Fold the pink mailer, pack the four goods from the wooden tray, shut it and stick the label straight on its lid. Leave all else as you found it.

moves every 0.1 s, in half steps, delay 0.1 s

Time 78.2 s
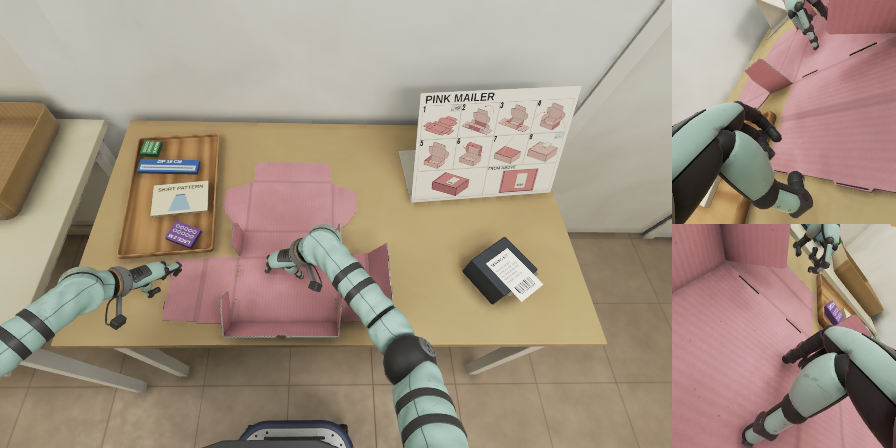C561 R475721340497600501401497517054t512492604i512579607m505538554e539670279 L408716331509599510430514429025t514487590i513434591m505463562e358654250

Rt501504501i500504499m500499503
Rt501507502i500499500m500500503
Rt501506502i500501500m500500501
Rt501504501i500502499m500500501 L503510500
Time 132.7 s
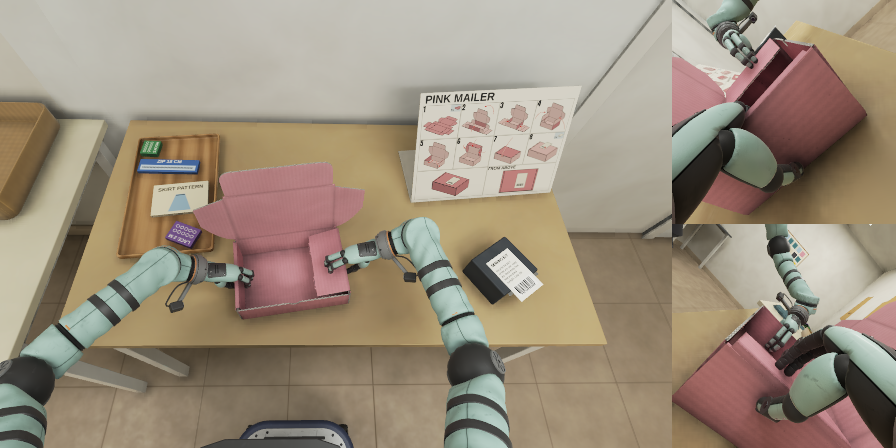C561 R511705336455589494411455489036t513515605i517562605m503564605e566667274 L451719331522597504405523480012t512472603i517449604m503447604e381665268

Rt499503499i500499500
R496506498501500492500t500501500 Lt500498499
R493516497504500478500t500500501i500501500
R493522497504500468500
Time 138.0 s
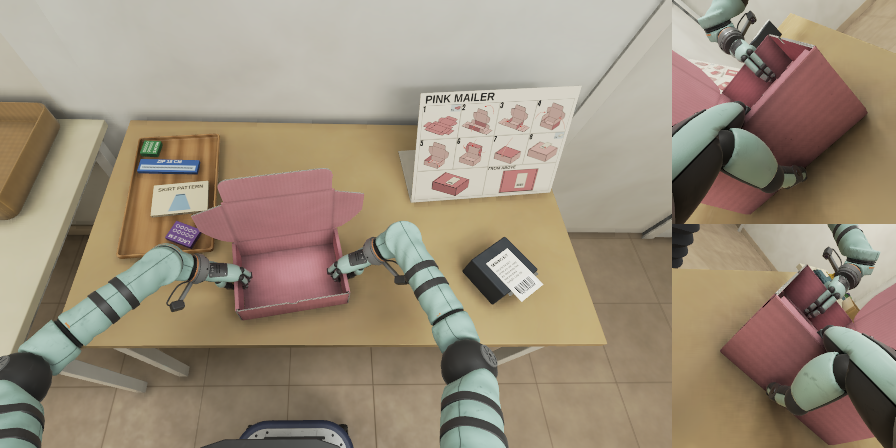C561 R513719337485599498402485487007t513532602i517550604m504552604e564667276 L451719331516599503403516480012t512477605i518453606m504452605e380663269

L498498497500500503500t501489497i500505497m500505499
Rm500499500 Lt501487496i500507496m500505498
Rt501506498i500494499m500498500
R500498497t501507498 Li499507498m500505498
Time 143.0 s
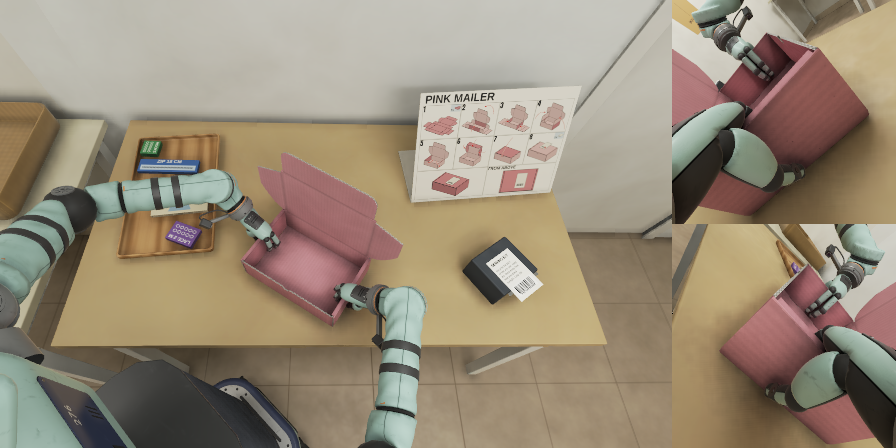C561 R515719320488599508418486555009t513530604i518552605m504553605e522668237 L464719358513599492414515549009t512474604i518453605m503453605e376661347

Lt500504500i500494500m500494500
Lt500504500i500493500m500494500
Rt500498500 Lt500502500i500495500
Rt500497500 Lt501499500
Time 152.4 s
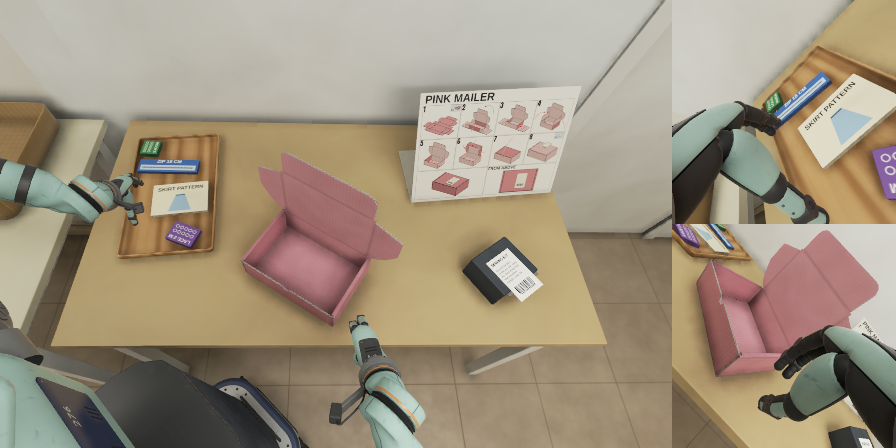C561 R518683290497598520487480597030t512518605i518561605m504561605e536662188 L388694374500600504515504401081t512520599i518400599m503403601e333607335

Lt501508493i500492493m500490492
Lt500503496i500496496
hold
L499498498t500499500i500502502m500501501
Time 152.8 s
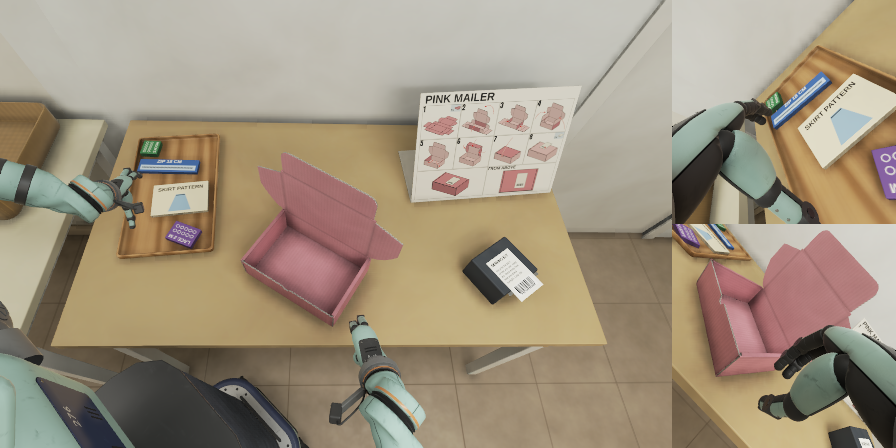C561 R518683290497598520487480597030t512518605i518561605m504561605e536662188 L388694374500600504515504401081t513531590i518390590m503390591e333607335

L512510521t500496504i500504504m500505504
L533528553i500505504
L544540572500502500500t500496504i500507505m500505504
L545542576m500505503
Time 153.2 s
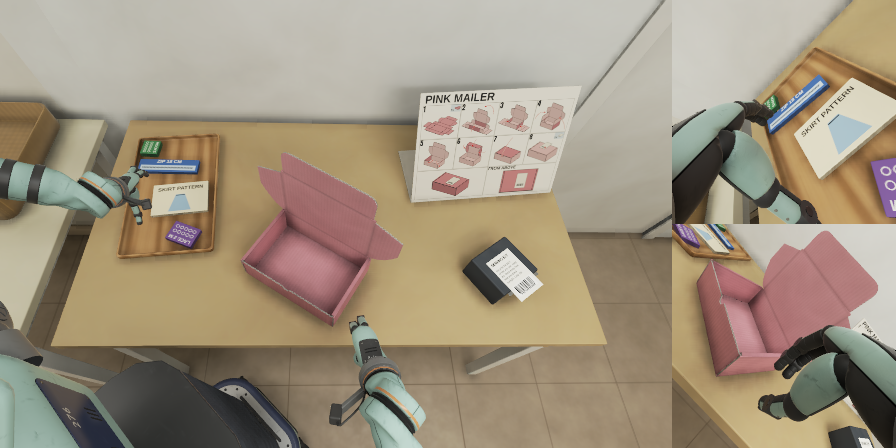C561 R518683289497598520487480597030t512518605i518561605m504561605e536662188 L392699381500600503515503401081t512528593i518395594m503394595e334624338

L540548565
L531556547503502500500t500498501m500502502
L519554526503502500500t500497502
L506548508t500499500i500502501m501500500
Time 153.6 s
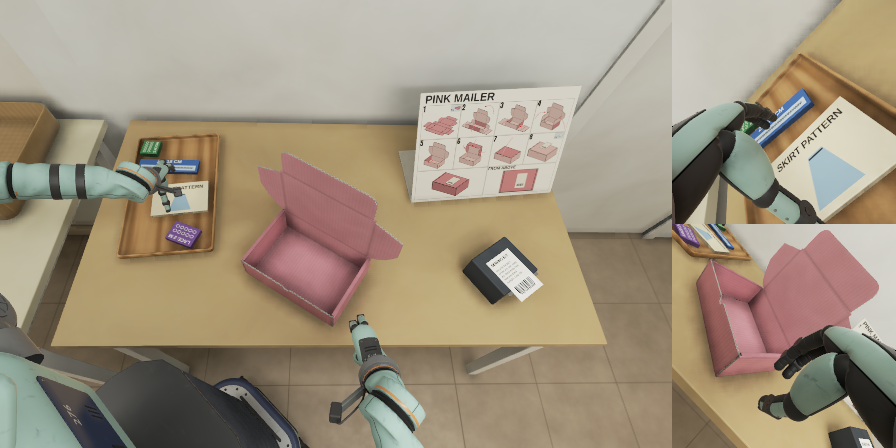C561 R518683290497598520487480597030t512518605i518561605m504561605e536662188 L400711394499600503514503401081t513525595i518399597m503398598e341641341

L500540500t500502499i500500501m501500500e512528499
L499534498t500500499i500501500m500501500e510520500
L499520498t500496502i500503501m500502501
Lt500499500m499501500
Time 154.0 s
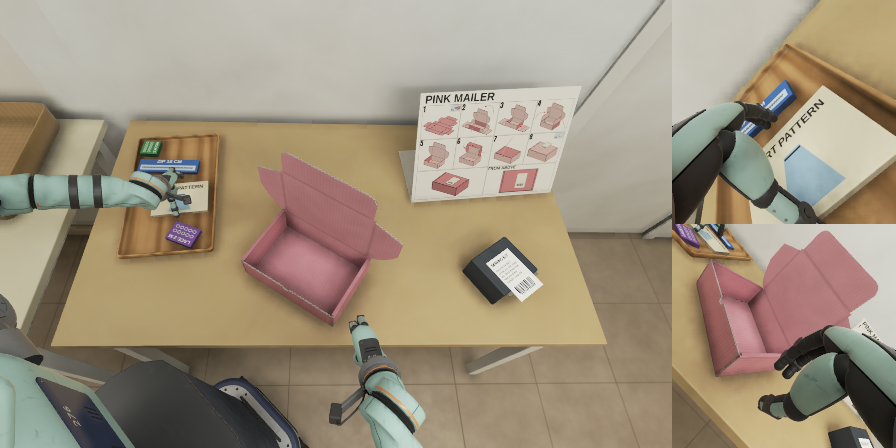C561 R518683290497598520487480597030t512518605i518561605m504561605e536662188 L401720395499600503514503401081t513525595i518400598m504399598e342646341

Lt500498501i500503502m500504503
Lt500498502i500502502
Lt500498502i500502502m500504503
Li500503502m500505503
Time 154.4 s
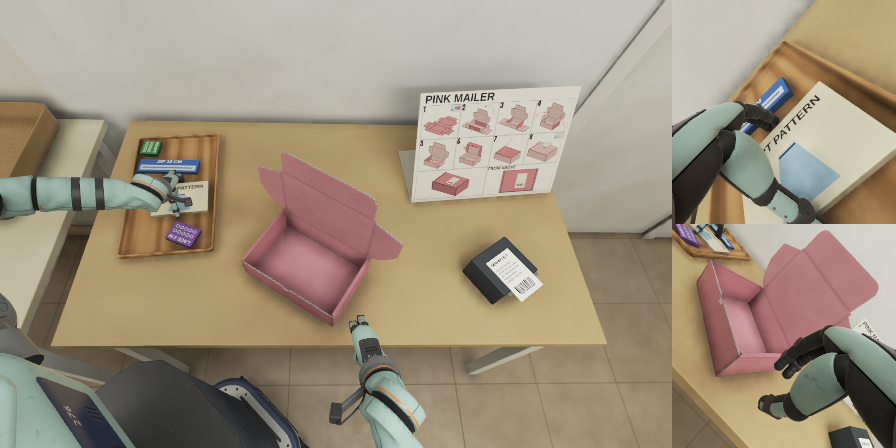C561 R518683290497598520487480597030t512518605i518561605m504561605e536662188 L401721395499600503514504401081t513521597i518403600m504402601e342646341

Lt500498501i500504503m500505503
Lt500496502i500505503m500505503
Lt500496502i500506503m500505502
Lt500501500i500503501m500505501
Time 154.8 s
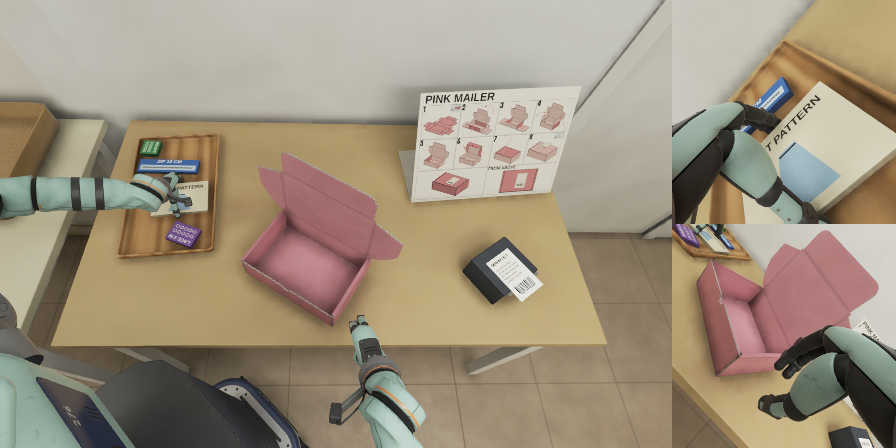C561 R518683290497598520487480597030t512518605i518561605m504561605e536662188 L401721395499600504514504401081t513519599i518407602m504408604e342646341

Lt500499500i500503501m500501500
Lt500494502i500505502m500501500
Lt500489504i500507503m500502501
Lt500489504i500508503m500504501
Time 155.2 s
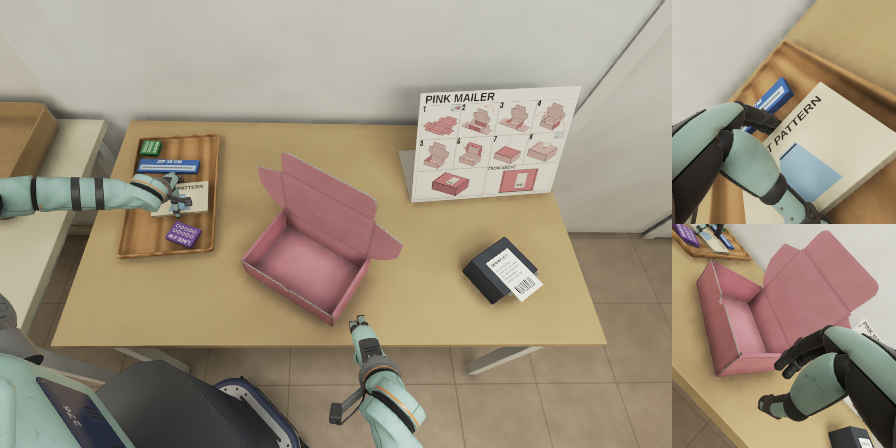C561 R518683290497598520487480597030t512518605i518561605m504561605e536662188 L401720395499600504514504401081t513518599i518408603m504409604e342646341

L499494498t500492503i500509503
L500492500t499493502i500510503
L500480500
L500462497
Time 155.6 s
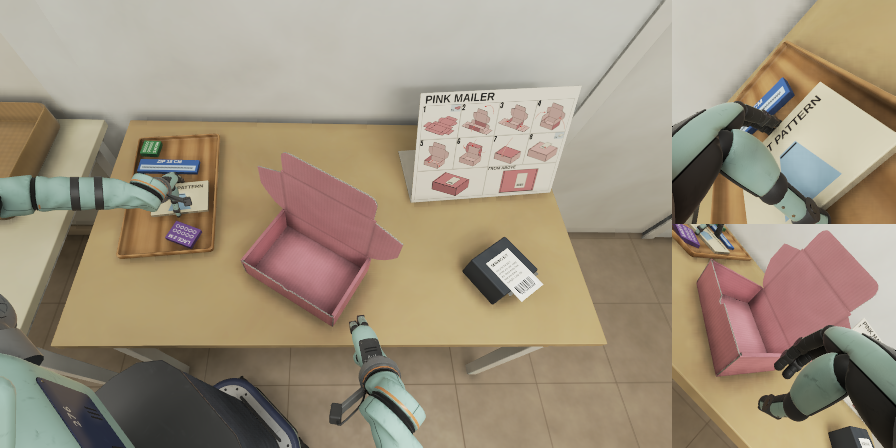C561 R518683290497598520487480597030t512518605i518561605m504561605e536662188 L401719395499600503514504401081t513516601i518408603m504408604e342645341

L499446496
L500434497
L499448498
L499476498
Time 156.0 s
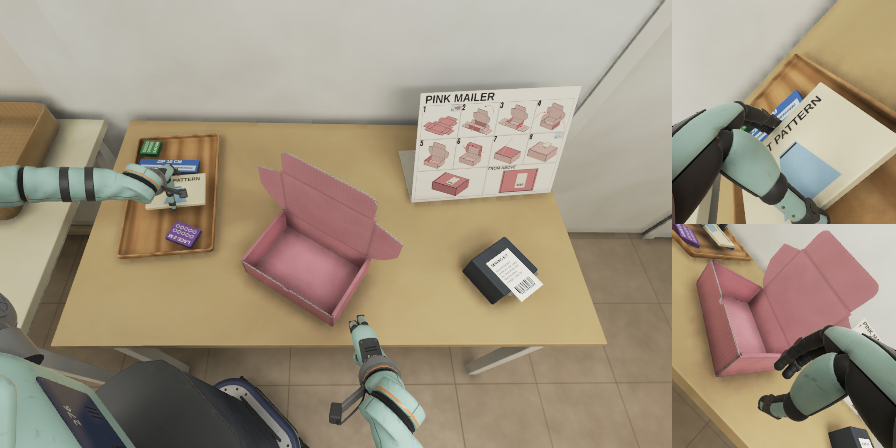C561 R518683290497598520487480597030t512518605i518561605m504561605e536662188 L401708395499600504514504401081t513516601i518408603m504408604e340637342

hold
hold
hold
L522460486500508500500
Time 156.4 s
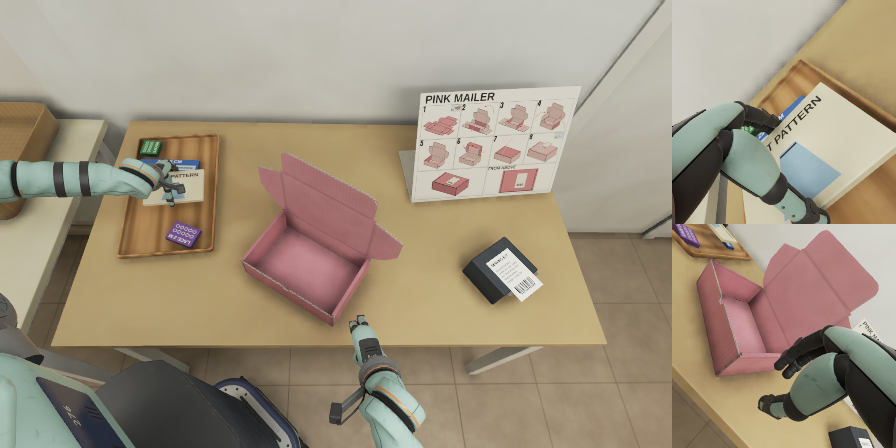C561 R518683290497598520487480597030t512518605i518561605m504561605e536662188 L401707395499600504514504401081t513516601i518408603m504408604e340637342

L546426472500518500500
L566430458500530500500
L578450451500540500500
L585472446500544500500t499495501m500506501
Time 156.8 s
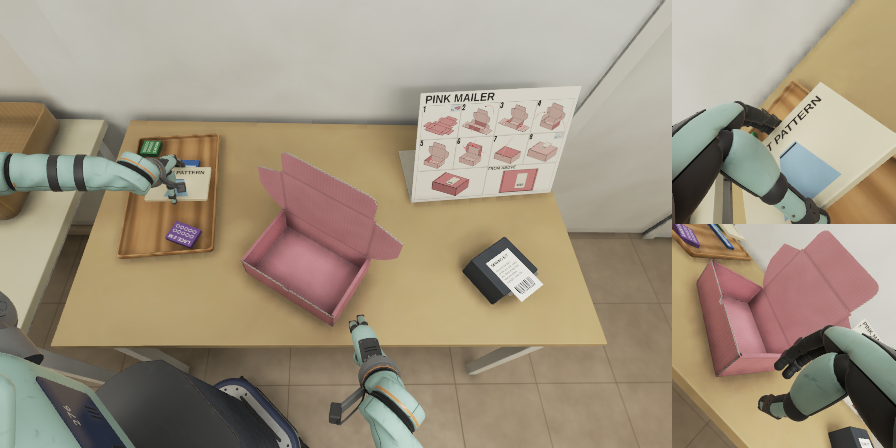C561 R518683290497598520487480597030t512518605i518561605m504561605e536662188 L412695389500600504496504400081t513516601i518408603m504408604e342633344

L588490444499546498500
L588496444499548498500
L588496444500546500500
L590494443500532500500
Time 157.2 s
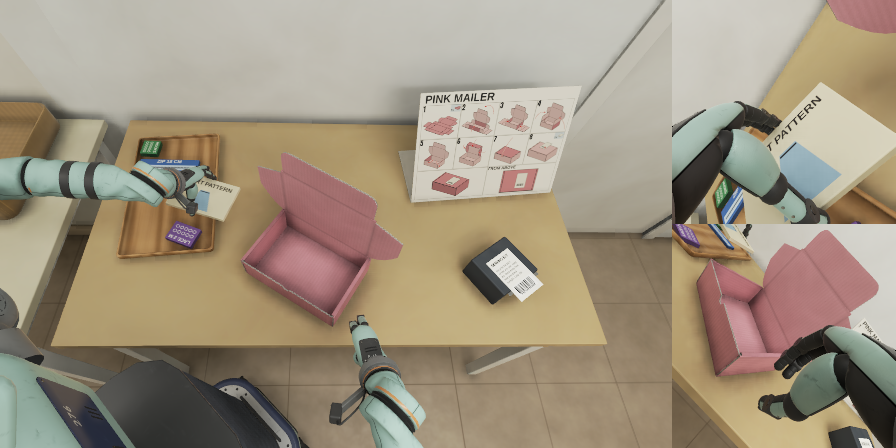C561 R518683290497598520487480597030t512518605i518561605m504561605e536662188 L431693377501600503462503408081t513516600i518408603m504409605e349640347

L591494445499516498500
L592494446499506498500e583542519
L590492447500504500500
L590492447500504500500
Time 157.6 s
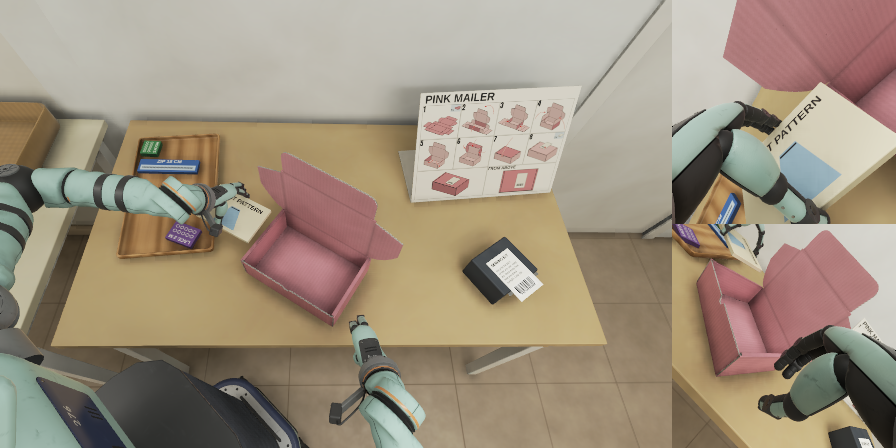C561 R518683290497598520487480597030t512518605i518561605m504561605e536662188 L451693365501600503451503413081t513516600i518408603m504409605e367650350

L590492447499504498500
L590492447500504497500
L590492447
L591492449500504500500
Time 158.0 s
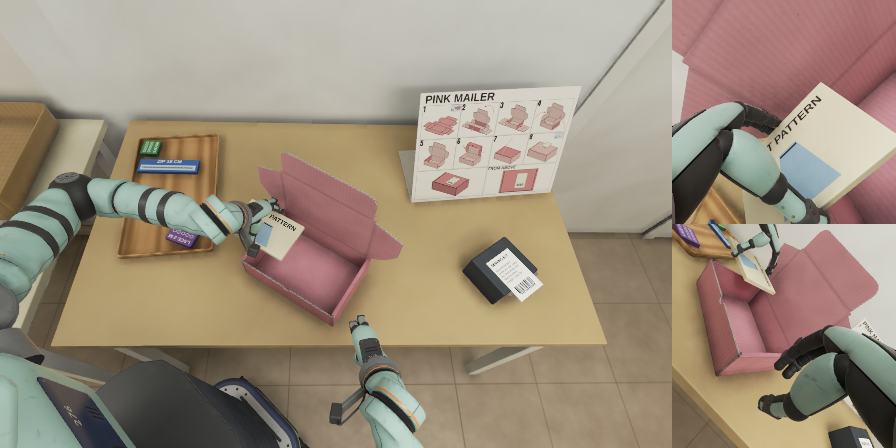C561 R518683290497598520487480597030t512518605i518561605m504561605e536662188 L472692354502600503449503414081t513516600i518408603m504409605e389656349

L587496450
L570516460
L548538471500502497500
L523552484
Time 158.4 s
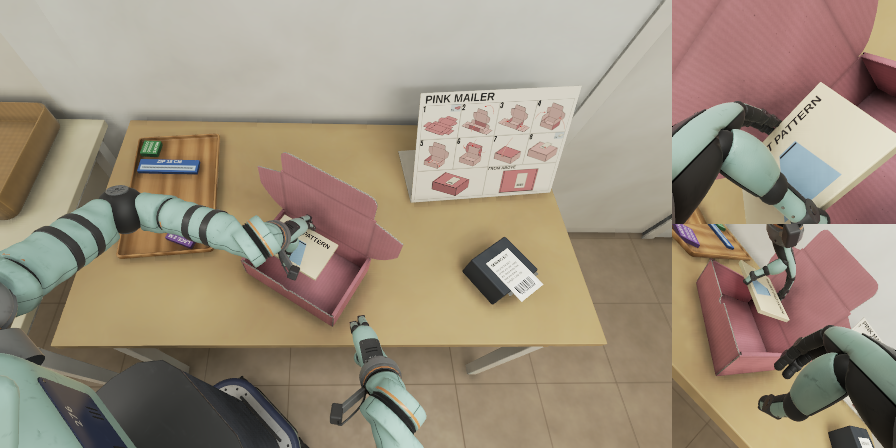C561 R518684289497598520487480597030t512518605i518561605m504561605e536662188 L490694344501600503447503415081t513516600i518408603m504409605e406660344

L502560496e499518488
L496564501t500496501i499510503e494516492
L496564501
L496564501
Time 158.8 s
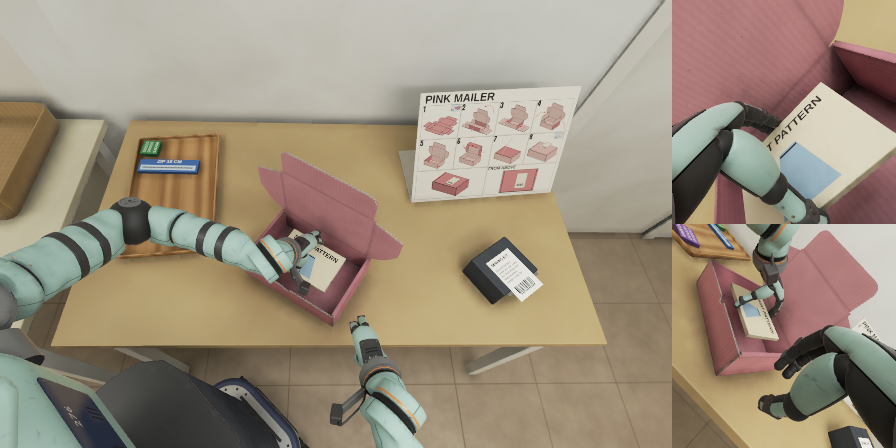C561 R518683289497598520487480597030t512518605i518561605m504561605e536662188 L492708343502600503447503415081t513516600i518408603m504409605e406665341

L496558501
L497544500
L499526498
L497510500
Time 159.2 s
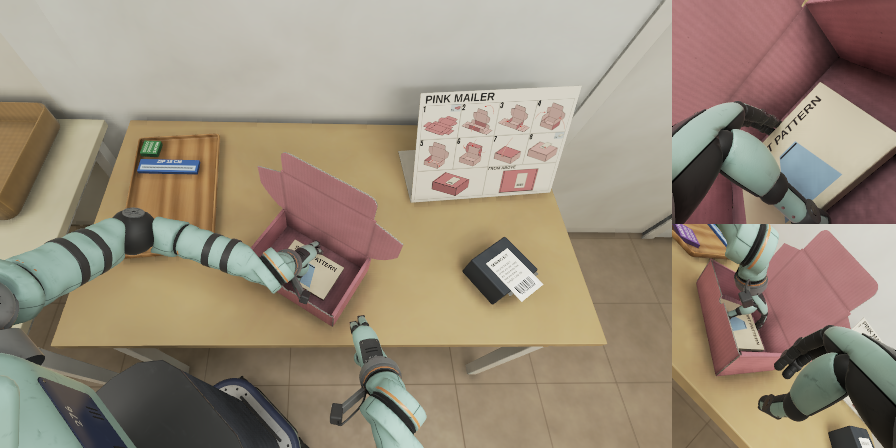C561 R518683289497598520487480597030t512518605i518561605m504561605e536662188 L492720343502600503447504415081t513517600i517409603m504409605e405668339

Lt498496501i500507502m500503500
L497498500t500499500i500502501m500501500
Lt500501500i500499500m500499500
Lt500501499i500499499m500499499
Lt499501499i500499499m500498499
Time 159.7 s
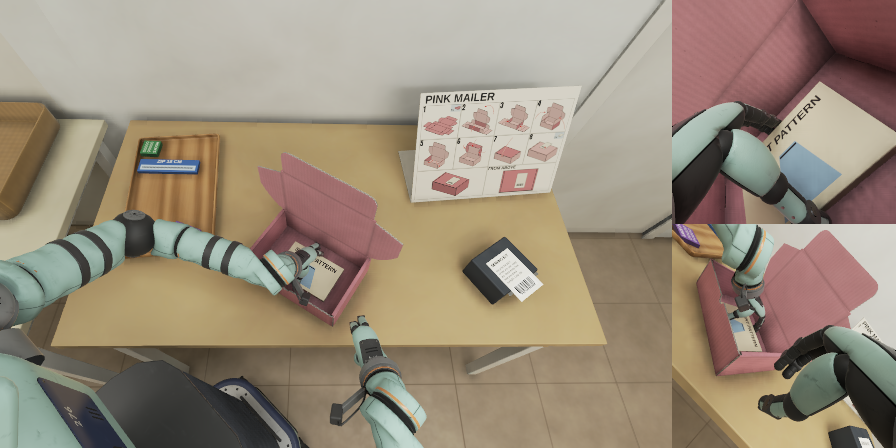C561 R518683289497598520487480597030t512518605i518561605m504561605e536662188 L491721343502600503447504415081t514519599i518407602m504408604e405668339

Lt500502499i500498498m500498498
L497498500t500505497i500493494m500493495
Lt501505497i500494495m500493496
Lt498503497i500493494m500494497
Lt499499500i500497498
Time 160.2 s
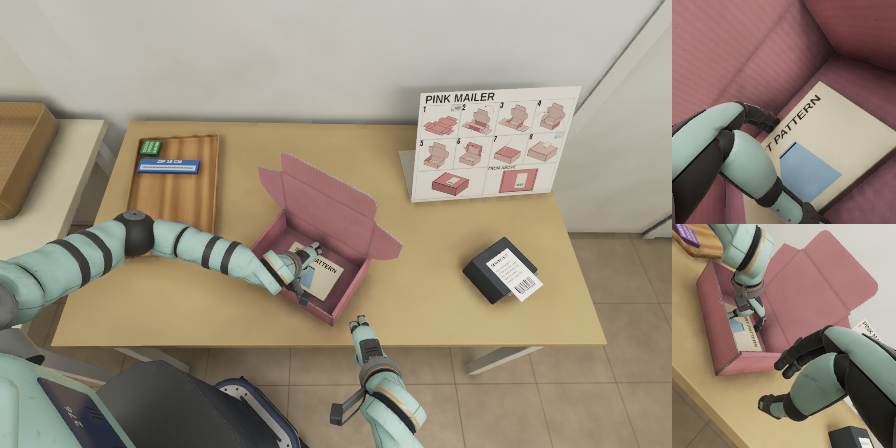C561 R518683289497598520487479597030t512518605i518561605m504561605e536662188 L491721343502600503447504415081t514524596i518402598m504401600e405668339

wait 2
Lt500499501
hold
L498498501
hold
L497496500
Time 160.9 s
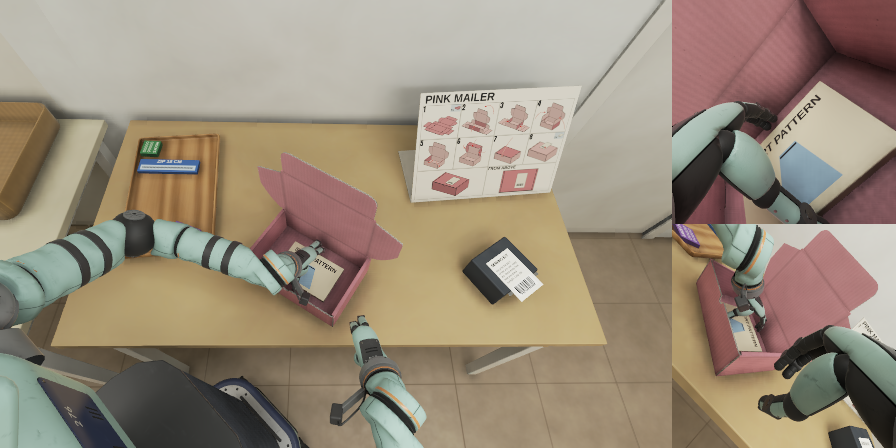C561 R518683289497598520487479597030t512518605i518561605m504561605e536662188 L491721343502600503447504415081t512522597i518400597m504399599e405668339

hold
hold
L497452500e502482513
L497408500e502468523
L499392498
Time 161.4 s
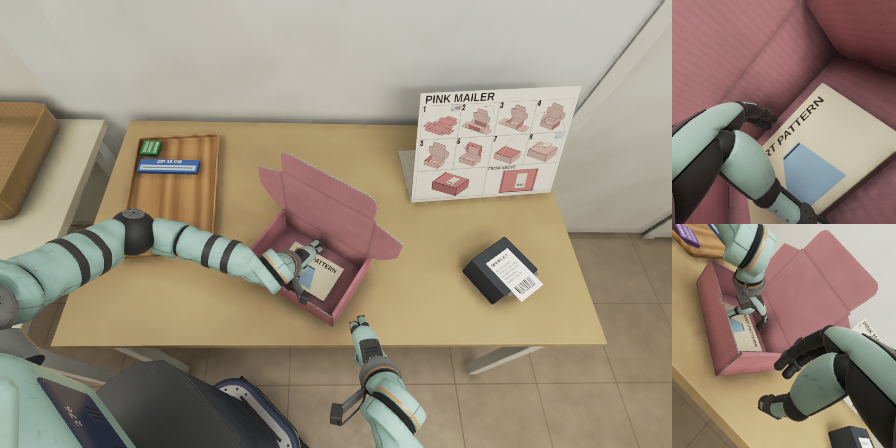C561 R518683290497598520487479597030t512518605i518561605m504561605e536662188 L491715343502600503447504415081t512522597i518400597m504399599e405665341

L496392501t500498501i500502502m500503502
L480402510t500492505i500508505m500509505
L458418520500496500500t500488506i500512507m500513506
L433452531498494501500i500513506m500512504e445474527
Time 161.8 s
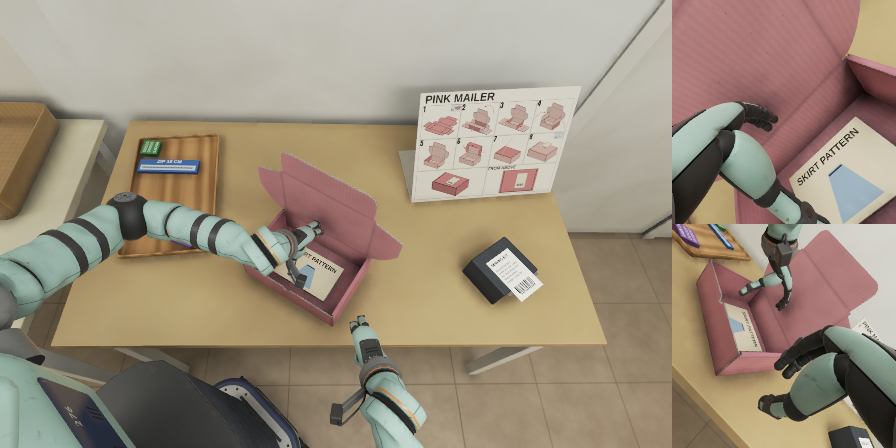C561 R518683289497598520487479597030t512518605i518561605m504561605e536662188 L488693345502600503447504415081t512518600i517404601m504405602e402658346

L413484540498492501500t500490504i500514504m500511502
L403498547500492500500t500489502i500511502m500511501
L402502549500492500500i500506500m500506500
L403502547500492503500i500504500m500505500
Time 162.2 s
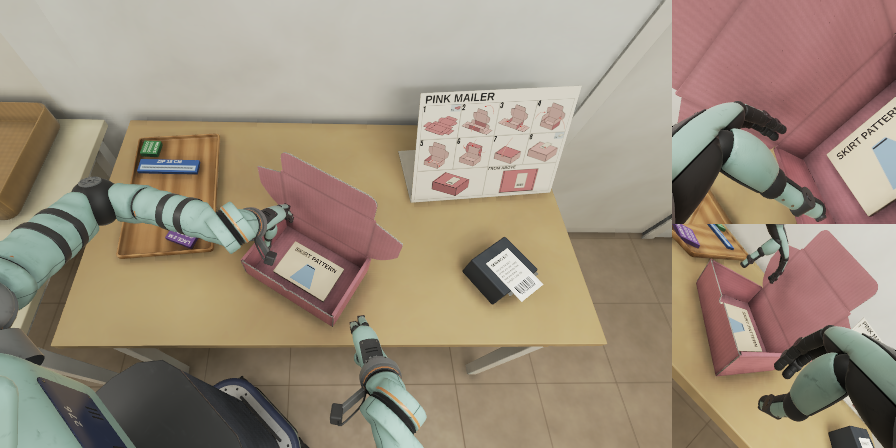C561 R518683290497598520487479597030t512518605i518561605m504561605e536662188 L470689354502600503452504412072t512504605i517420606m504419605e382655350

L407502545500492503500t500496500i500503500m500504500
L408502547498492501500t500499500i501500500m500501500
L407502549500492500500t500495500i500503500m500502500
L409504551501492502500t500499500i500501500m500501500
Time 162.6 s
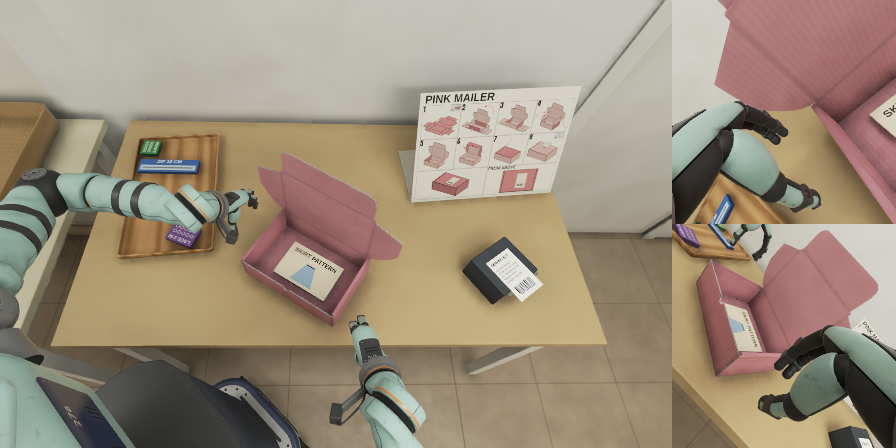C561 R518683290497598520487479597030t512518605i518561605m504561605e536662188 L449690365502600502457503410064t512500605i518423606m504423605e361648349

L411506554500490503500t500498500
L414508559498488501500t500494500i500504500m500503500
L420508563500486500500t500499500i500500499m499500500
L423510568500482500500t500501500i500499500m500499500e461460486
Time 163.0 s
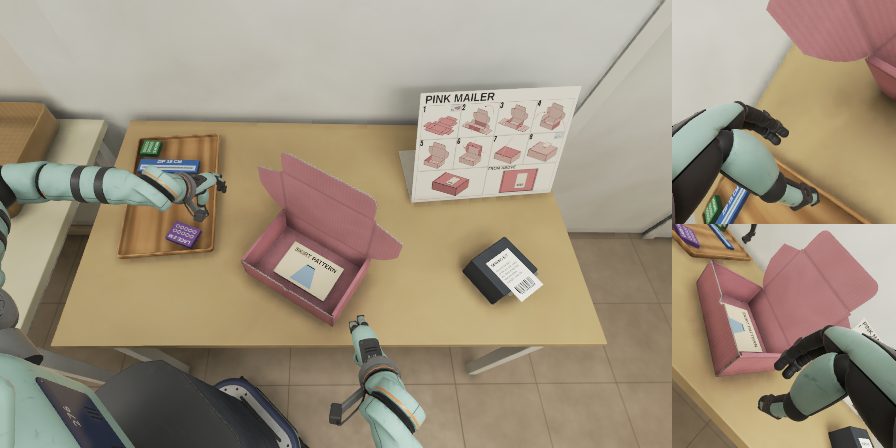C561 R518683290497598520487480597030t512518605i518561605m504561605e536662188 L430692378501600502465502406057t512495605i518426606m504425605e346638345

L425512571500482500500m500499500
L428512571500482500500
L429514573498482501500
L429514573500482503500
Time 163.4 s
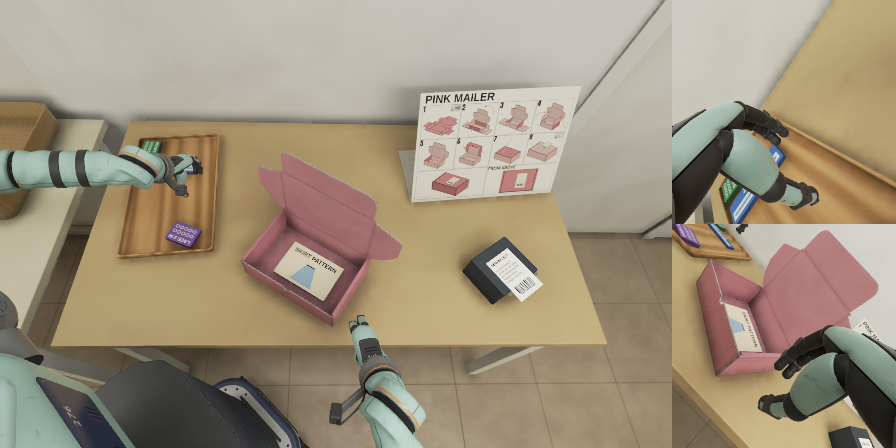C561 R518683290497598520487480597030t512518605i518561605m504561605e536662188 L414696394501600501478501403061t512497605i518424606m503424605e341633343

L429512573501482502500
L429514573500482500500
L429514573500482500500
L431514572501482502500
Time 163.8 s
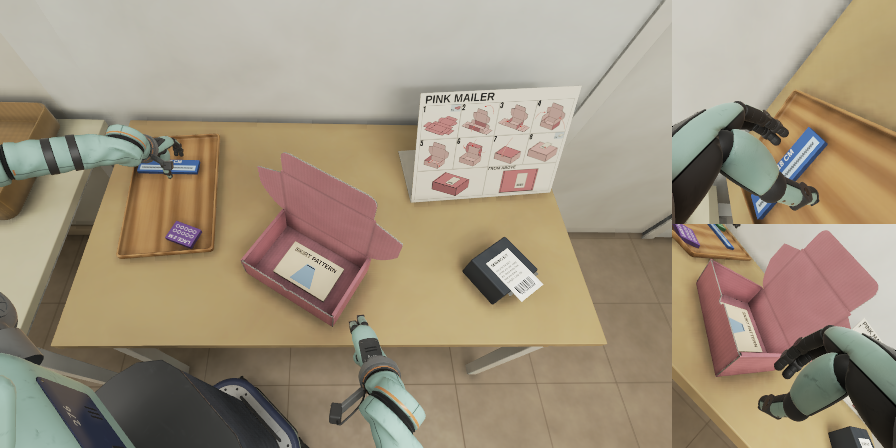C561 R518683290497598520487480597030t512518605i518561605m504561605e536662188 L398699411501600500491500400061t512497605i518424606m503424605e340633343

L435514567501484502500
L462508540
L488500511
hold
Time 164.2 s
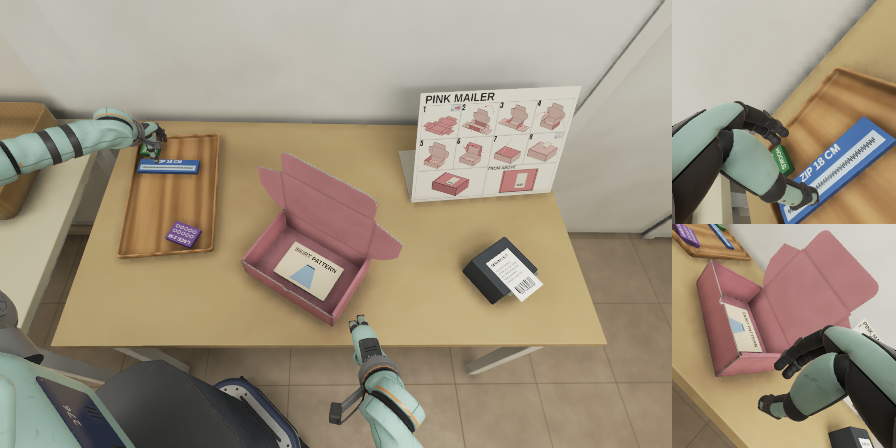C561 R518683290497598520487480597030t512518605i518561605m504561605e536662188 L387702423500600500500500400061t512497605i518424606m503424605e342636343

hold
hold
L500496497500498500500
L500514497
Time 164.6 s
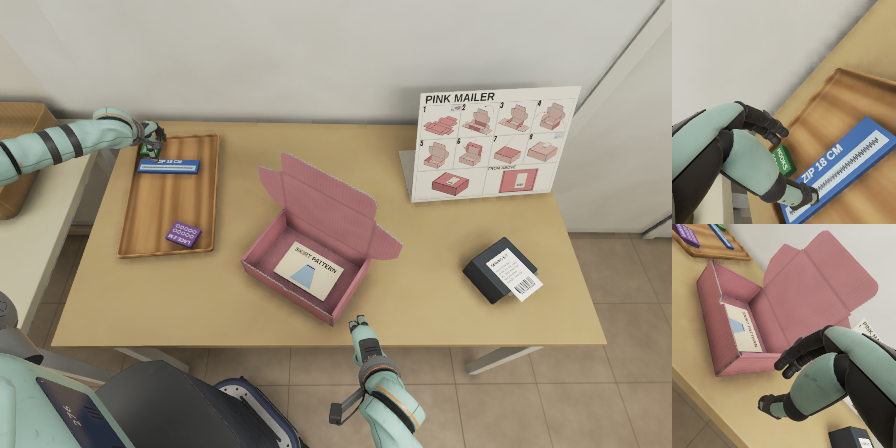C561 R518683290497598520487480597030t512518605i518561605m504561605e536662188 L387702423500600500500500400061t512497605i518424606m503424605e342636343

L500548497500502500500
L500562497
L500554497
L500540497
